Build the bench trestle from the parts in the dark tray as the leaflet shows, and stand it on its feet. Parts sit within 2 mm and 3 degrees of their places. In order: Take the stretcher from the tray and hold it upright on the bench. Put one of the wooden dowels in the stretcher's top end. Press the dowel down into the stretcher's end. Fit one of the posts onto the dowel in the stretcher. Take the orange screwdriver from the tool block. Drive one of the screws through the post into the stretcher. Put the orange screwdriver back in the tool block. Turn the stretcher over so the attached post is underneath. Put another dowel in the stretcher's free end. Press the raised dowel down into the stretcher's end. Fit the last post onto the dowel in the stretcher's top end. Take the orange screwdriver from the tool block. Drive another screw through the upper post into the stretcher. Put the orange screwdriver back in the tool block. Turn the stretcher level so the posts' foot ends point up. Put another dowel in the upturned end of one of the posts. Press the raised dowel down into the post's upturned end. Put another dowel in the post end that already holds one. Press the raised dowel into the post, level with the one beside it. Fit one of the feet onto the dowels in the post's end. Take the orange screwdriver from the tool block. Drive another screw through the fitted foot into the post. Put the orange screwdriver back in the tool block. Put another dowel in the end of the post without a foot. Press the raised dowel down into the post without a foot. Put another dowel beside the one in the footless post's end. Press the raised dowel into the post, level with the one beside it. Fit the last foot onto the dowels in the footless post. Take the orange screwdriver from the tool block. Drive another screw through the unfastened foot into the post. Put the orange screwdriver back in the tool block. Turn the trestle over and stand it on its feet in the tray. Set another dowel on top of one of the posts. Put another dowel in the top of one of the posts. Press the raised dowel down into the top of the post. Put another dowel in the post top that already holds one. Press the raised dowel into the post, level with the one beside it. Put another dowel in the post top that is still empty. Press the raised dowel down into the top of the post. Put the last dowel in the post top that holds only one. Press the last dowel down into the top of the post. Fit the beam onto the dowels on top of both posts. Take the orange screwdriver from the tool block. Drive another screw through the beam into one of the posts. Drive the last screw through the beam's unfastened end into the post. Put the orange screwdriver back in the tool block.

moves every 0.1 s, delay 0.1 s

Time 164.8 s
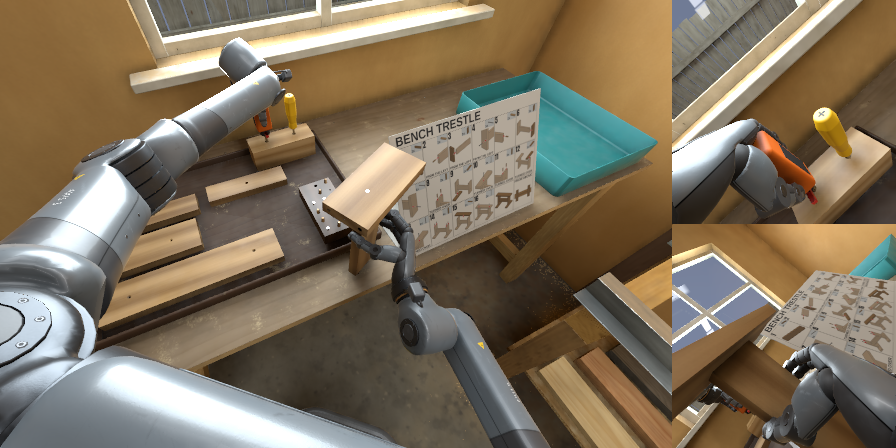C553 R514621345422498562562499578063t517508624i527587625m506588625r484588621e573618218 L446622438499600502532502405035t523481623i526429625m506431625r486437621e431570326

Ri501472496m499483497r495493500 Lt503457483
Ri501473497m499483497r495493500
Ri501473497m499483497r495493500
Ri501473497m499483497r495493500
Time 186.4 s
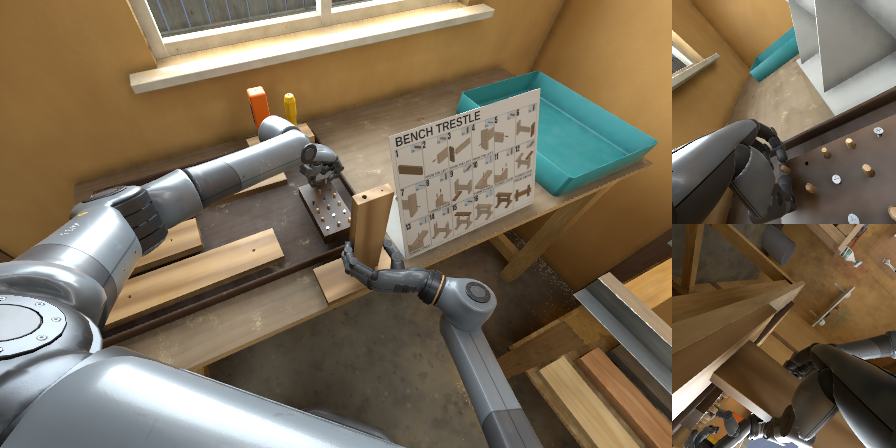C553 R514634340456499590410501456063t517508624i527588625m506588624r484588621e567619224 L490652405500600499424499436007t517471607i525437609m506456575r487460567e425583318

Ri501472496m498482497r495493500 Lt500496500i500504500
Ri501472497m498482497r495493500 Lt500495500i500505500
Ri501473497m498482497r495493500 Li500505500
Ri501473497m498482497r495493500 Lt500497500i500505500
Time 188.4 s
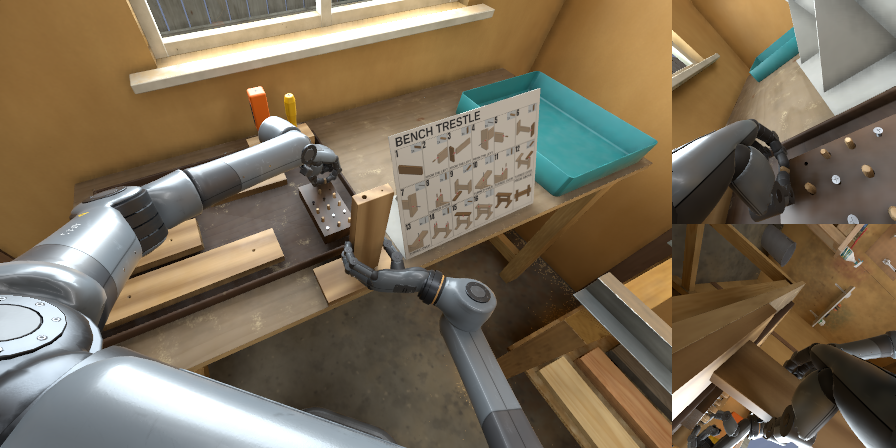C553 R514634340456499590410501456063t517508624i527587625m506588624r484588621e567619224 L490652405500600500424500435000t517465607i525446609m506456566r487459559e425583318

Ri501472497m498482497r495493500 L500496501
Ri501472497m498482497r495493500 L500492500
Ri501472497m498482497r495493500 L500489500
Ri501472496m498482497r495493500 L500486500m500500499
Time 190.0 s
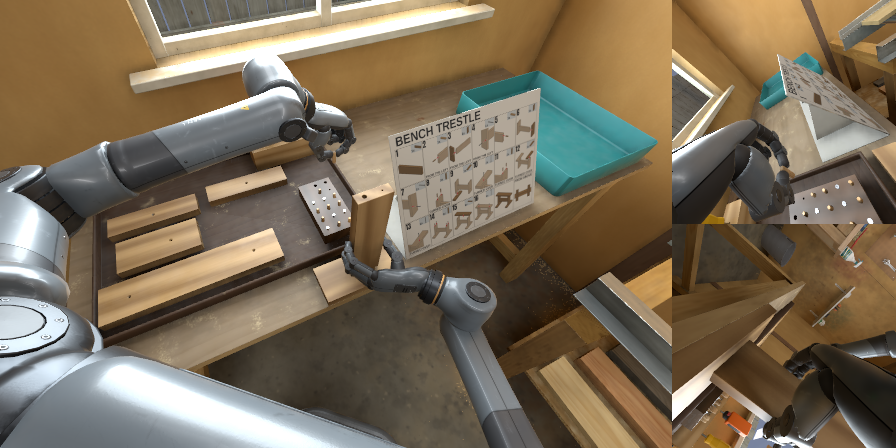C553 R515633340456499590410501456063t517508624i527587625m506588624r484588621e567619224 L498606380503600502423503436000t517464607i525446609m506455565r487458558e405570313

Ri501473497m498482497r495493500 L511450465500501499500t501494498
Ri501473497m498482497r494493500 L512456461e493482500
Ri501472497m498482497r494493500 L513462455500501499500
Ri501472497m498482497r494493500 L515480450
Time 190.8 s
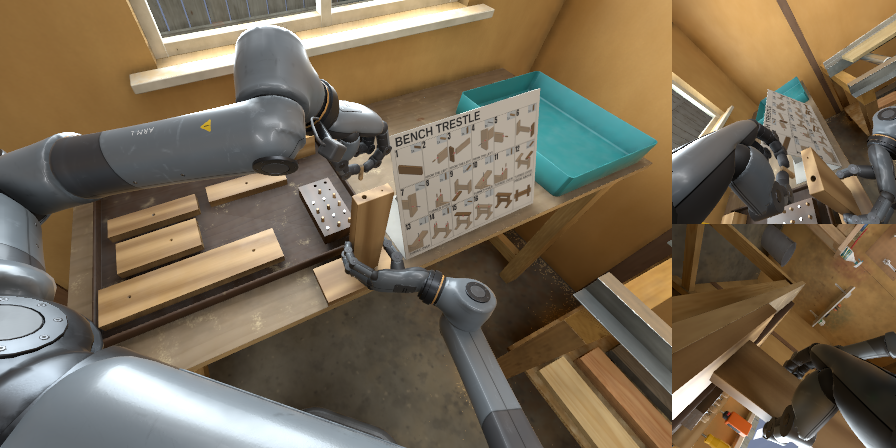C553 R514634340456499590410501456063t517508624i527588625m506588624r484588621e567619224 L508584345506600503423507437000t517464607i525446609m506455564r486457557e401562312

Ri501473497m498483497r495493500 L503504493e518541496
Ri501473497m498483497r495493500 L501501499t502495498e513526497
Ri501473497m498482497r495493500 L500501500
Ri501473497m498482497r495493500
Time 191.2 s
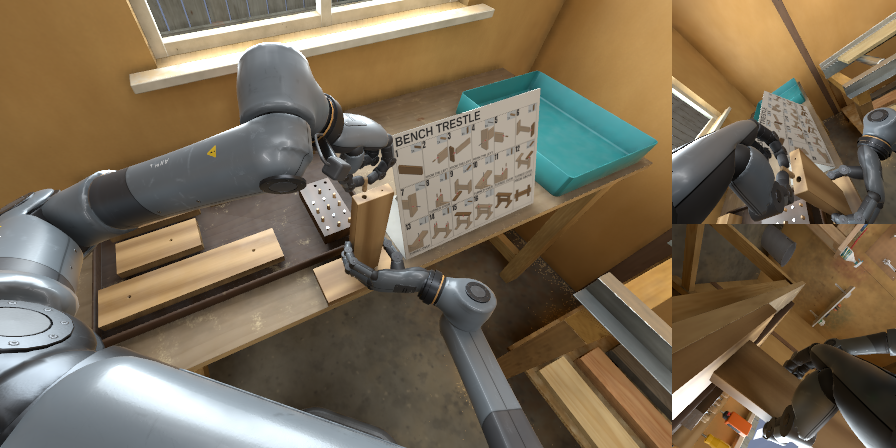C553 R514634340456499590410501456063t517508624i527587625m506588624r484588621e567619224 L510586340506600504422507438000t517464607i525446609m506455564r486457557e407577310

Ri501473497m498482497r495493500
Ri501473497m498483497r495493500
Ri501473497m498483497r495493500
Ri501473497m498482497r495493500
Ri501473497m498482497r495493500 L501502501499500501500
Ri501473497m498482497r495493500 L502504500498500502500
Ri501473497m498483497r495493500 L502505500498500502500
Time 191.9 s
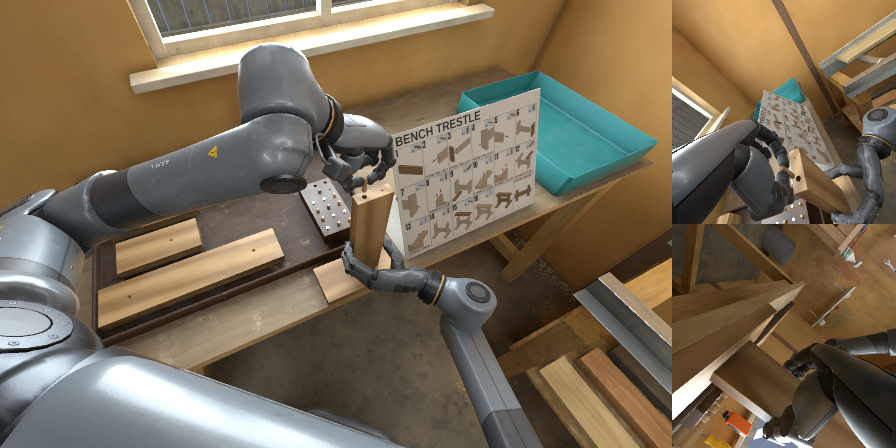C553 R515634340456499590410501456063t517508624i527587625m506588624r484588621e567619224 L510586340505600503422506438000t517464607i525446609m506455564r486457557e407578311

Ri501473497m498483497r495493500 L501504500
Ri501473497m498482497r495493500 L500504501
Ri501473497m498482497r495493500 L500504501
Ri501473497m498482497r495493500 L500504501
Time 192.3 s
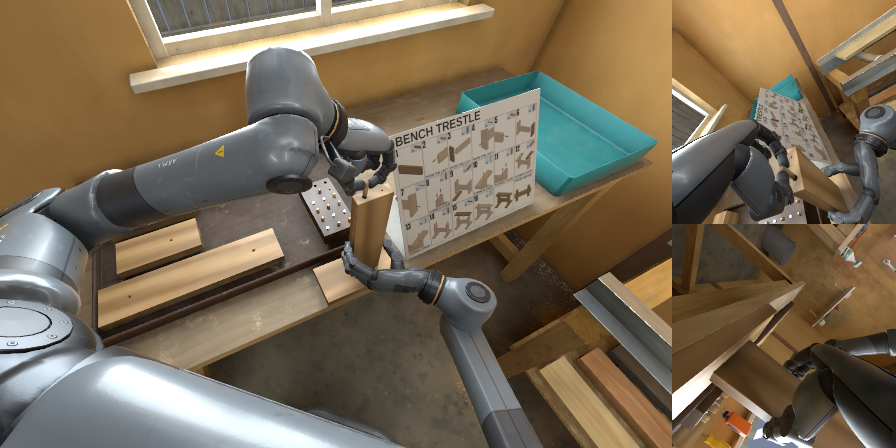C553 R514634340456499590410501456063t517508624i527587625m506588624r484588621e567619224 L510588340503600501422504438000t517464607i525446609m506455564r486457557e408578311

Ri501473497m498483497r495493500 L500504500
Ri501473497m498483497r495493500 L500504500
Ri501473497m498482497r495493500 L500504500
Ri501473497m498482497r495493500 L500504501
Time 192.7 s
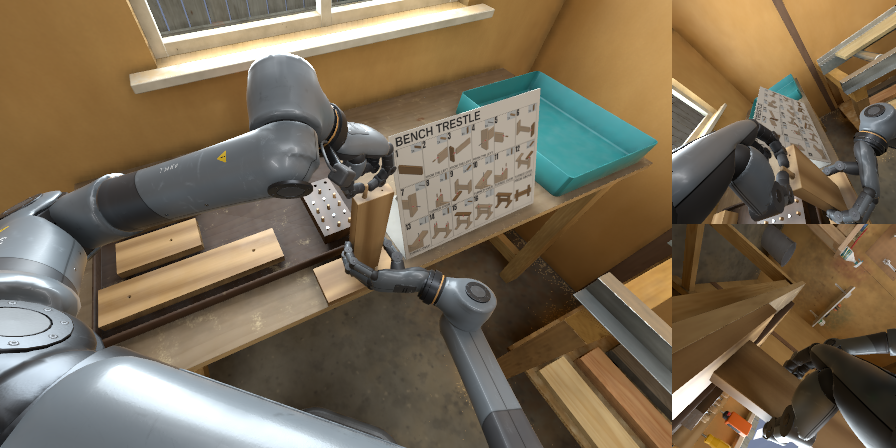C553 R514634340456499590410501456063t517508624i527587625m506588624r484588621e567619224 L510590340503600502422504437000t517464607i525446609m506455564r486457557e408578311

Ri501473497m498483497r495493500
Ri501473497m498483497r495493500 L500503501
Ri501473497m498483497r495493500
Ri501473497m498482497r495493500
Ri501473497m498482497r495493500
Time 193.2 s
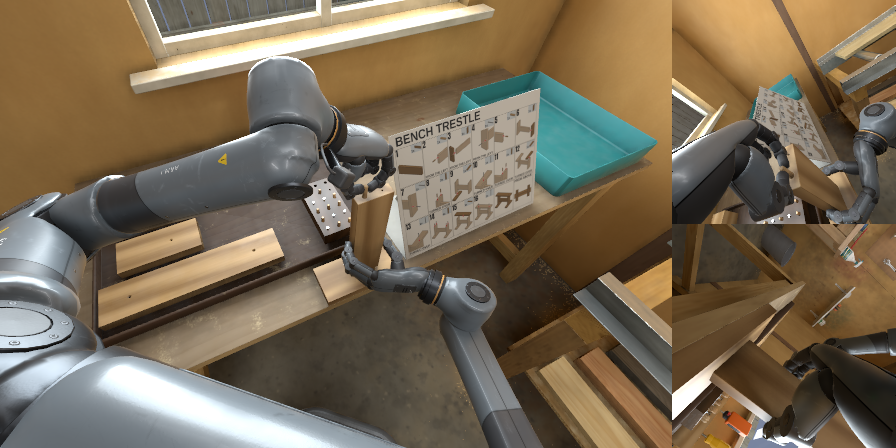C553 R515634340456499590410501456063t517508624i527587625m506588624r484588621e567619224 L510590340504600502422504438000t517464607i525446609m506455564r486457557e407579310

Ri501473497m498483497r495493500
Ri501473497m498483497r495493500
Ri501473497m498483497r495493500 L500500501
Ri501473497m498482497r495493500
Ri501473497m498482497r495493500
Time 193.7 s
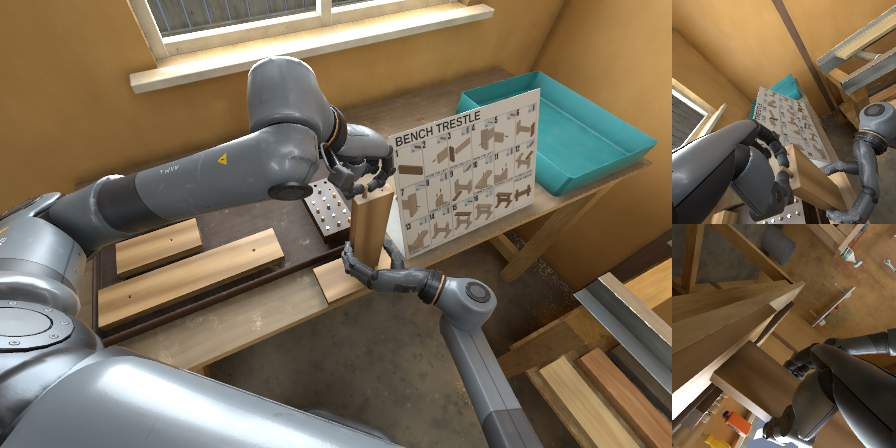C553 R515634340456499590410501456063t517508624i527587625m506588624r484588621e567619224 L510590340504600502422504438000t517464607i525446609m506455564r486457557e407579310

Ri501473497m498482497r495493500
Ri501473497m498483497r495493500
Ri501473497m498483497r495493500 Lt501497499i500503498
Ri501473497m498483497r495493500 Lt500501500i500499500
Ri501473497m498482497r495493500
Ri501473497m498482497r495493500 Lt500502500i500498500
Ri501473497m498483497r495493500 Lt500502500i500498500
Ri501473497m498483497r495493500 Lt500504500i500497500
Ri501473497m498483497r495493500 Lt500507501i501492500m500501505r500502504
Ri501473497m498482497r495493500 Lt501505500m500502507r500502506
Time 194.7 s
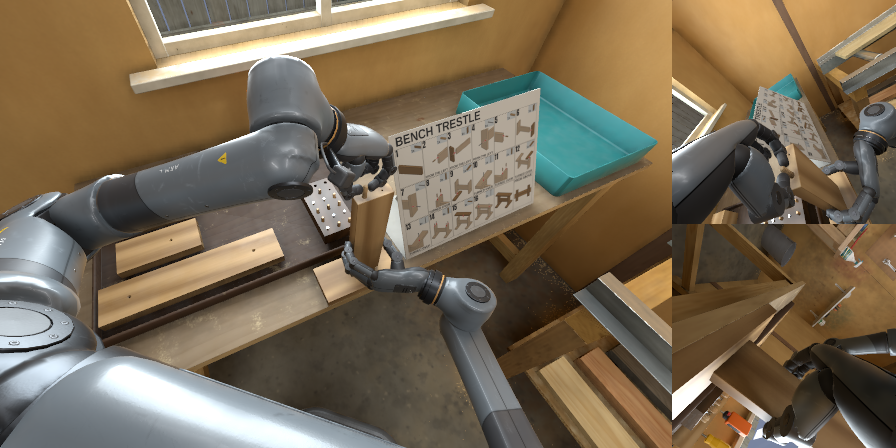C553 R514634340456499590410501456063t517508624i527587625m506588624r484588621e567619224 L510590340503600501422504437002t517468607i525443609m506455564r486457557e407579310

Ri501473497m498482497r495493500 Lt500502500m500501507r500502507
Ri501473497m498483497r495493500 Lm500500506r500501505
Ri501473497m498483497r495493500 L500497500t500499500m500499504r500500504
Ri501473497m498483497r495493500 L500491500r500500502
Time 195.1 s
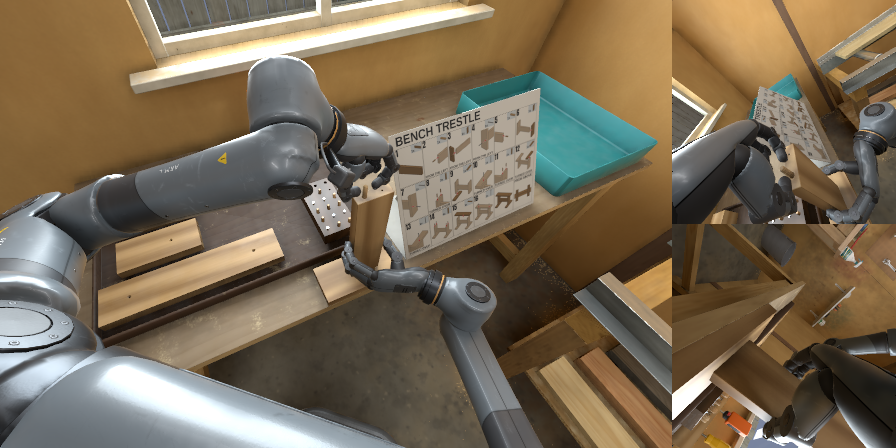C553 R514634340456499590410501456063t517508624i527587625m506588624r484588621e567619224 L510590340503600501422504437009t517472607i525436609m506457571r487459564e407579310

Ri501473497m498482497r495493500 L498489500m500500502e502500502
Ri501473497m498482497r495493500 L495493498m500500501e508519494
Ri501473497m498482497r495493500 L491497496e529552482
Ri501473497m498483497r495493500 L490500497e542562475
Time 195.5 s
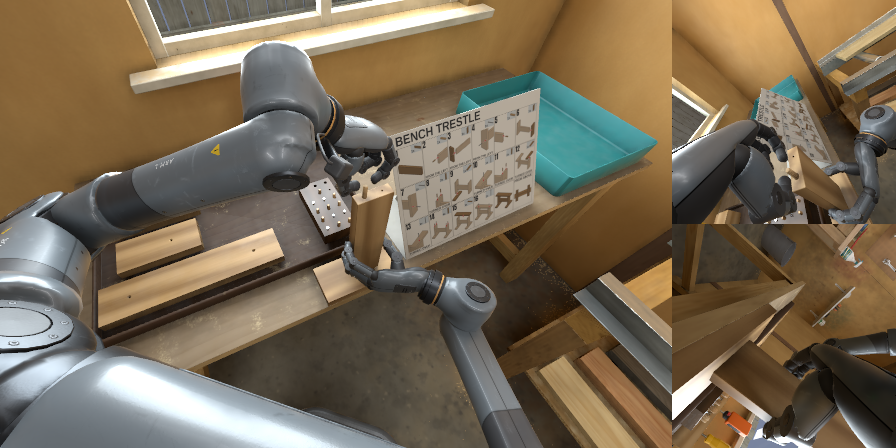C553 R514634340456499590410501456063t517508624i527587625m506588624r484588621e567619224 L509587339504600502422504438008t517471607i526436609m506456575r487460566e409581310

Ri501473497m498483497r495493500 L492502498e540549476
Ri501473497m498483497r495493500 L495504500e525527485
Ri501473497m498482497r495493500 L498505500
Ri501473497m498482497r495493500 L500507501
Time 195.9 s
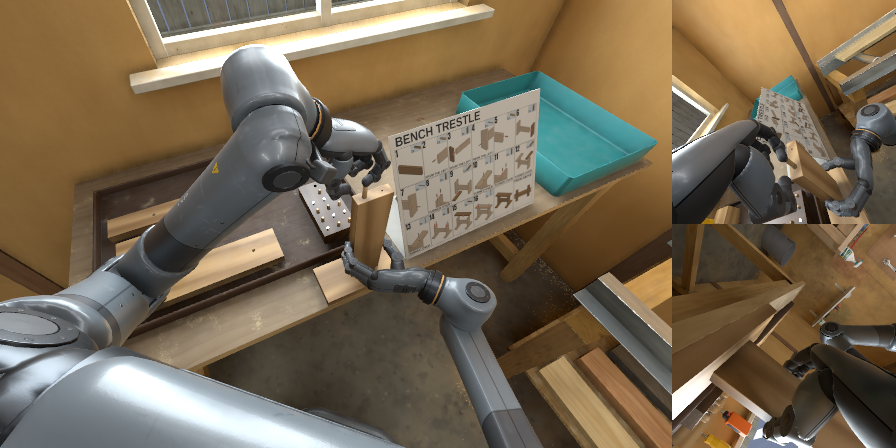C553 R514634340456499590410501456063t517508624i527588625m506588624r484588621e567619224 L506587338504600502422504438009t517471607i526436609m506456575r487460566e424601301

Ri501473497m498483497r495493500 L500510501
Ri501473497m498483497r495493500 L499513501
Ri501473497m498483497r495493500 L499515500
Ri501473497m498482497r495493500 L499517500i500499503
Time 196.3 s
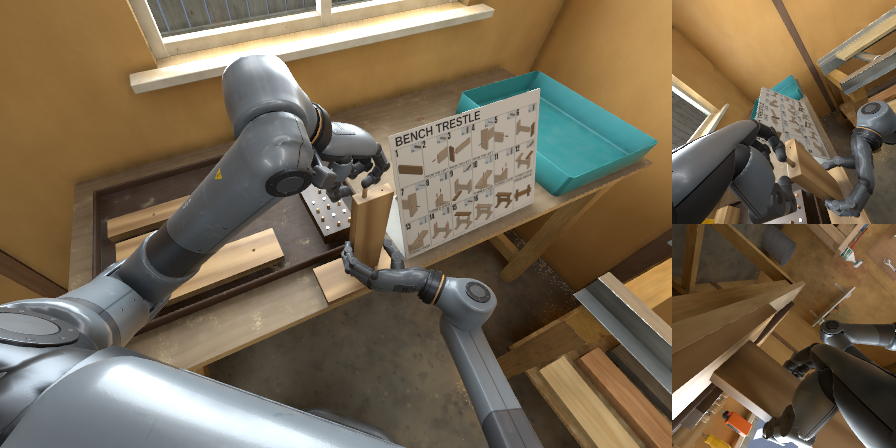C553 R514634340456499590410501456063t517508624i527588625m506588624r484588621e567619224 L506588338505600502422505437008t517471607i526437607m506456575r487460566e423602299

Ri501473497m498482497r495493500 L499518501
Rt506548487i501473497m498483497r495493500 L498520500i500498505
Ri501473497m498483497r495493500 L498522500
Ri501473497m498483497r495493500 L498521500i500497507
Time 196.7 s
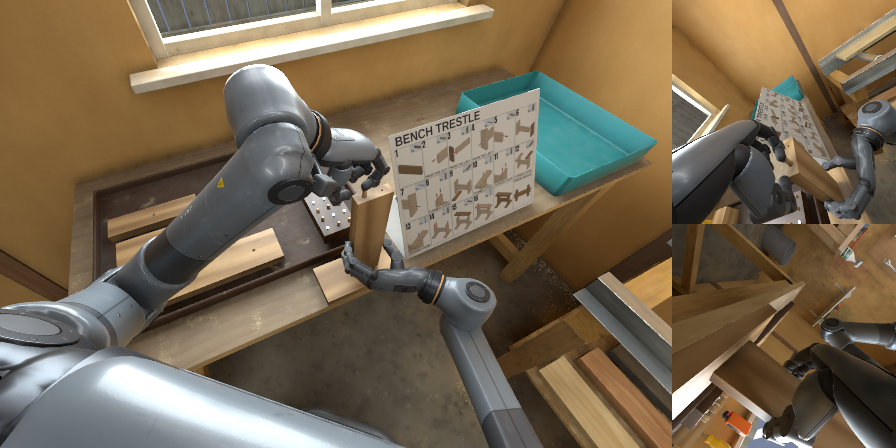C553 R514634341456499590410501456063t517508624i527588625m506588624r484588621e567619224 L506590339506600503422507437008t517471607i526437605m506456575r487460566e422603298

Ri501473497m498483497r495493500 Li500497508
Ri501473497m498483497r495493500 Li500496509
Ri501473497m498483497r495493500
Ri501473497m498483497r495493500 Li500495510
Ri501473497m498483497r495493500
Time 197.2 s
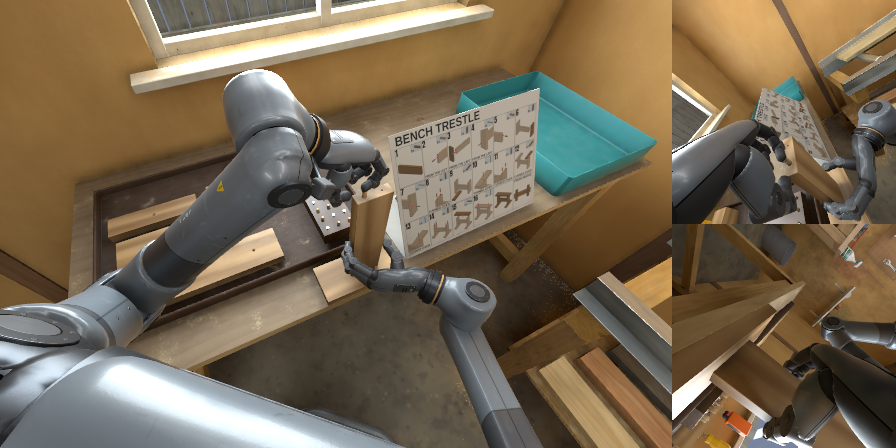C553 R514634341456498590410501456063t517508624i527587625m506588624r484588621e567619225 L506591339507600504423508437008t517471607i525437605m506456575r487460566e422604297

Ri501473497m498483497r495493500 L498519500i500494510
Ri501473497m498483497r495493500 L498510501
Ri501473497m498483497r495493500 L498500501
Ri501473497m498483497r495493500 L499493501
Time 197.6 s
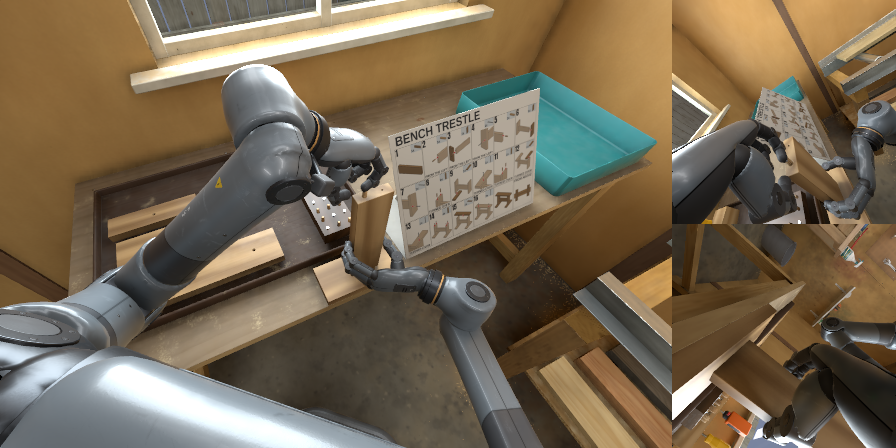C553 R515633341456498590410501456063t517508624i527587625m506588624r484588621e567619225 L506589338506600503422507437008t517471607i525437610m506456575r487460566e422603298

Ri501473497m498483497r495493500 L500486501
Ri501473497m498483497r495493500 L501480501i500496501
Ri501473496m498482497r495493500 L501479501i500503495
Ri501473496m498482497r495493500 L500486501i500504494
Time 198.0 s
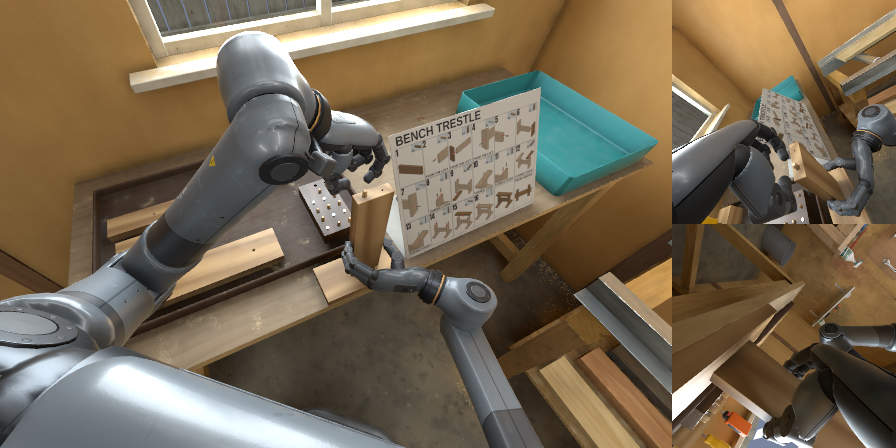C553 R514633340456499590410501456063t517508624i527587625m506588624r484588621e567619224 L506583338504600502422504437011t517471607i526432615m506456575r487460566e425600303

Ri501473497m498483497r495493500 L500495501
Ri501473497m498483497r495493500 Li500501498
Ri501473497m498483497r495493500
Ri501473497m498482497r495493500
Ri501473497m498482497r495493500
Ri501473497m498483497r495493500 Lt500501501i500499502m500500501
Ri501473497m498483497r495493500 Lt500506507i501492509m500499509r500501504
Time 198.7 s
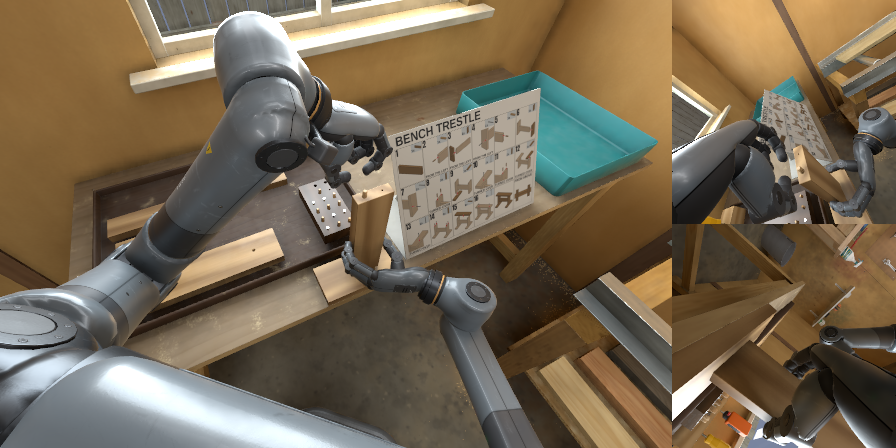C553 R514634340456499590410501456063t517508624i527587625m506588624r484588621e567619224 L506580338503600502422504437008t517471608i526436609m506456575r487460566e427599305

Ri501473497m498483497r495493500 Lt499520515i502476516m500487532r501501521
Ri501473497m498482497r495493500 Lt500533514i503469513m500459546r499477547
Ri501473497m498482497r495493500 Lt500533507i502472505m500446537r496442549
Ri501473497m498483497r495493500 Li502482498m500453517r495440531
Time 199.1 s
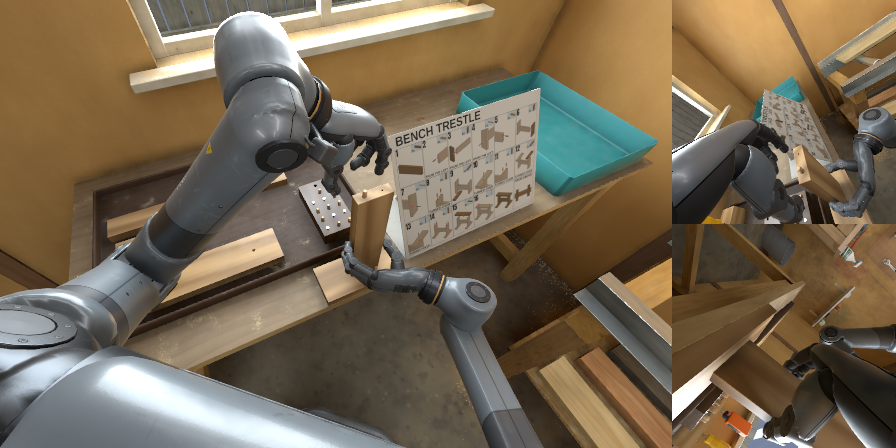C553 R514634340456499590410501456063t517508624i527587625m506588624r484588621e567619224 L506580338503600502422504437061t517497624i528406626m506432617r487451604e427599305

Ri501473497m498483497r495493500 Lt500510498m500473502r496457507
Ri501473497m498483497r495493500 Lm500488499r498482498
Ri501473497m498482497r495493500 Lr499492498
Ri501473497m498482497r495493500
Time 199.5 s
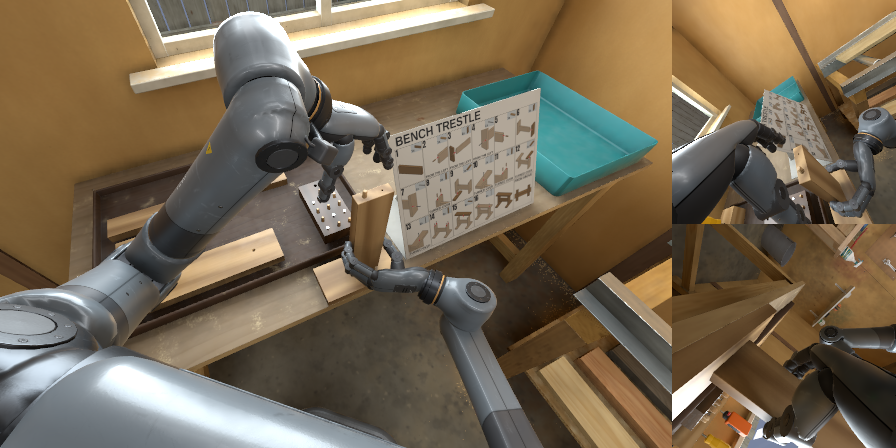C553 R514634340456499590410501456063t517508624i527588625m506588624r484588621e567619224 L506580338503600502422504437096t517512622i529394623m506394625r482396621e427599305

Ri501473497m498483497r495493500
Ri501473497m498483497r495493500 Lr500499500
Ri501473497m498483497r495493500
Ri501473497m498482497r495493500 L499501501t500498501i500503501m500503500r500503500e502503497
Ri501473497m498482497r495493500 L489507507
Ri501473497m498483497r495493500 L477514514i500502501m500502500
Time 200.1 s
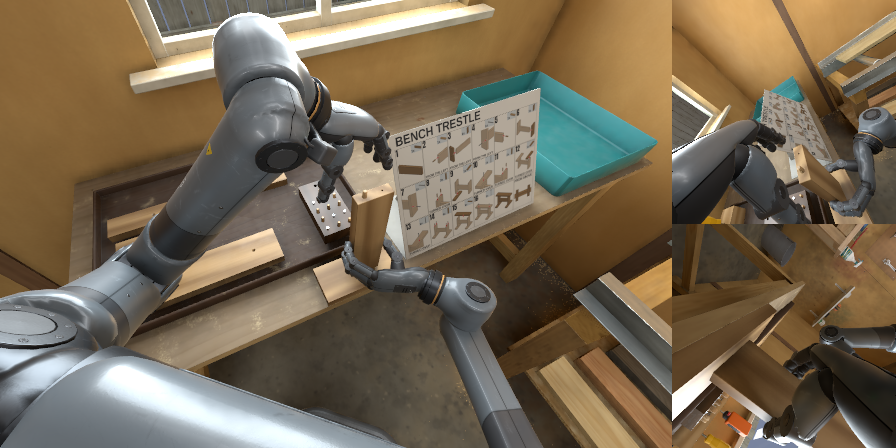C553 R514634340456499590410501456063t517508624i527588625m506588624r484588621e567619224 L505581339504600502422504437096t517512622i529395624m506395624r482395621e427599305

Ri501472497m498482497r495493500 L465520520
Ri501473497m498482497r495493500 L458525524
Ri501473497m498482497r495493500 L455527525500499500500
Ri501473497m498483497r495493500 L456527524500498500500
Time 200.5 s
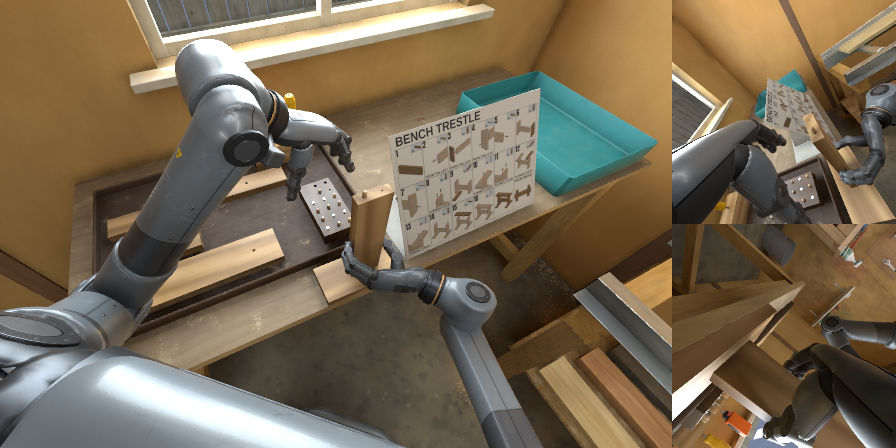C553 R515634340456499590410501456063t517508624i527588625m506588624r484588621e567619224 L492589346504600502422504438096t517510623i529397625m506396624r482396621e418603295

Ri501472497m498482497r495493500 L455527523500495500500
Ri501472497m498482497r495493500 L454528521500493500500e488506471
Ri501472497m498482497r495493500 L453528518500489500500e491506471
Ri501473497m498483497r495493500 L452528515499486501500e492505471
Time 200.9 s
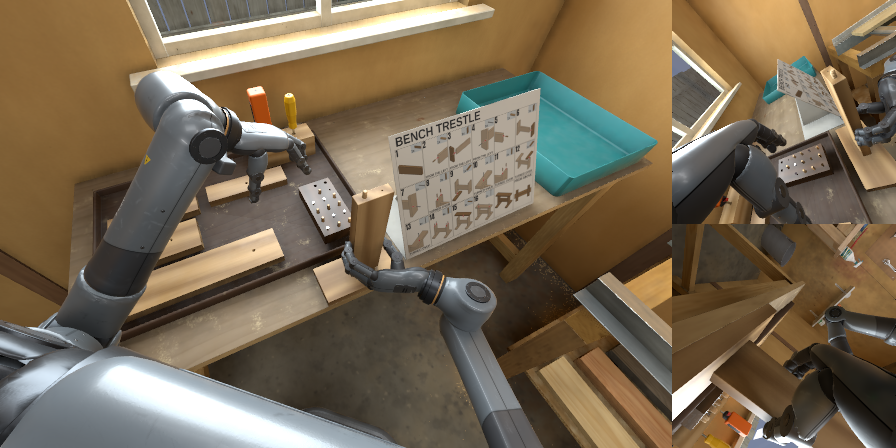C553 R515634340456499590410501456063t517508624i527588625m506588624r484588621e567619224 L470602356504600502427504431096t517510623i529397625m506396624r482396621e411605282

Rt507548487i501473496m498482497r495493500 L451528513499483501500
Ri501472496m498482497r495493500 L451528511500479501500
Ri501472497m498482497r495493500 L451528507500477501500
Ri501473497m498483497r495493500 L451528505499476501500
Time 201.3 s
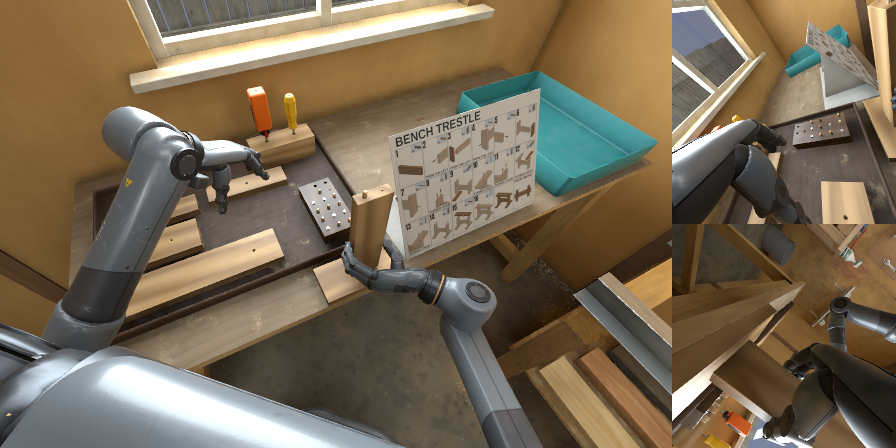C553 R515634340456499590410501456063t517508624i527587625m506588624r484588621e567619224 L448614361503600502449503414096t517510623i529398625m506396624r482396621e408608269

Ri501473497m498483497r495493500 L451528502499475501500
Ri501473497m498483497r495493500 L452528500499475501500
Ri501473497m498482497r495493500 L452528497499476501500
Ri501473497m498482497r495493500 L451528495499476501500
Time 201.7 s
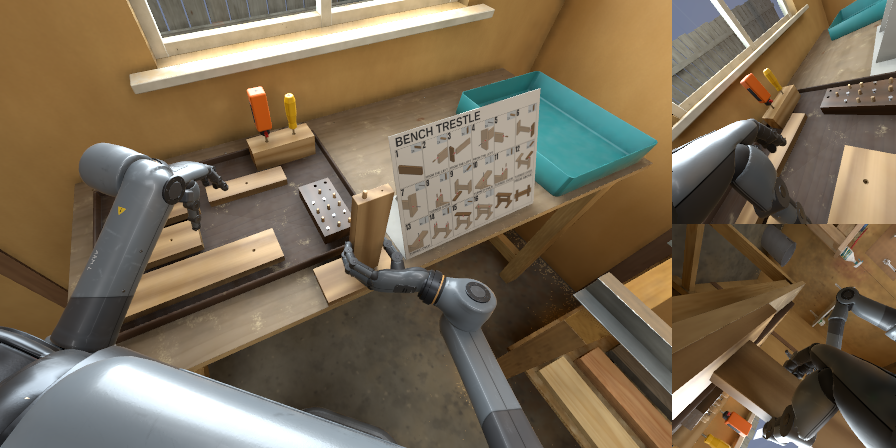C553 R515634340456499590410501456063t517508624i527588625m506588624r484588621e567619224 L430624362502600501479502402096t517510623i529398625m506396624r482396621e409610257

Ri501473497m498482497r495493500 L451528493499476501500
Ri501473497m498483497r495493500 L451528491499476501500
Ri501473497m498483497r495493500 L451527490499476501500
Ri501473497m498483497r495493500 L453526490499477501500
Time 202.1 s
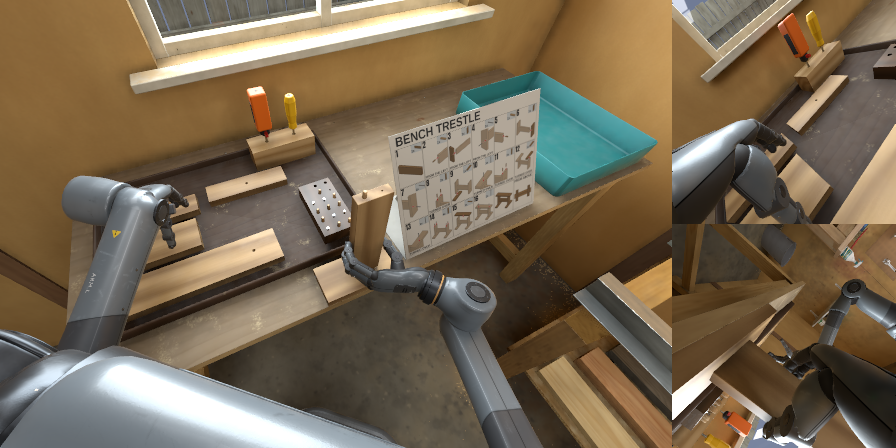C553 R514634340456499590410501456063t517508624i527588625m506588624r484588621e567619224 L405637358501600500519500402096t517510623i529398625m506396624r482396621e413611249

Ri501473497m498482497r495493500 L464521492500482500500
Ri501473497m498482497r495493500 L477514495500488500500
Ri501473497m498483497r495493500 L487507498500493501500
Ri501473497m498483497r495493500 L495503500500496501500
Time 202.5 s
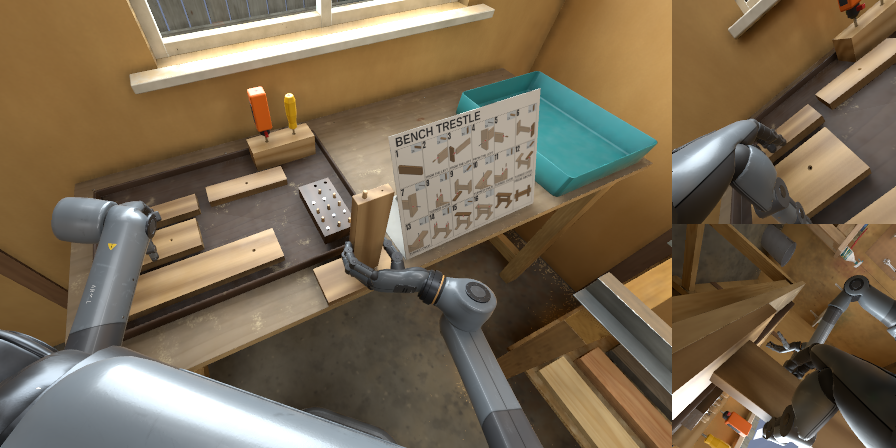C553 R515634340456499590410501456063t517508624i527588625m506588624r484588621e567619224 L391645355501600500541499409096t517510623i529398625m506396624r482396621e416613246

Ri501473497m498483497r495493500 L499501501
Ri501473497m498482497r495493500
Ri501473497m498482497r495493500
Ri501473497m498483497r495493500
Ri501473497m498483497r495493500
Ri501473497m498483497r495493500
Ri501473497m498482497r495493500
Ri501473497m498482497r495493500 L501502502501500500500
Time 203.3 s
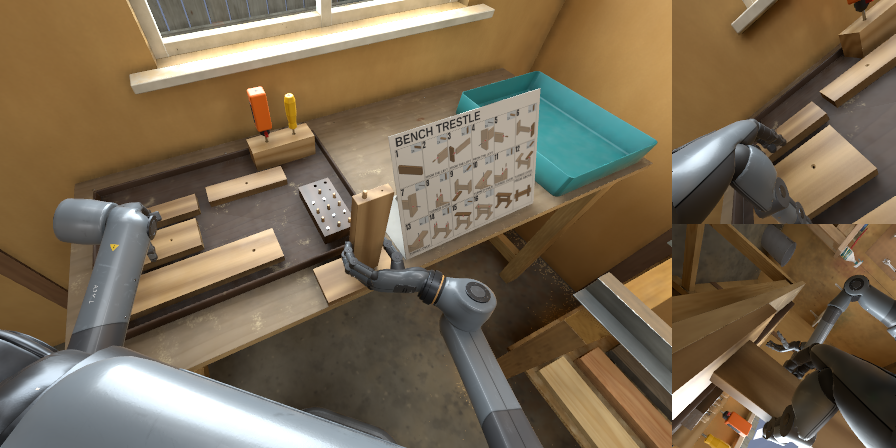C553 R514634340456499590410501456063t517508624i527588625m506588624r484588621e567619224 L390645355500600500543500410096t517510623i529398625m506396624r482396621e417613246

Ri501473497m498483497r495493500 L502504503503501501500
Ri501473497m498483497r495493500 L502511502
Ri501473497m498483497r495493500 L501517500
Ri501473497m498482497r495493500 L500519500
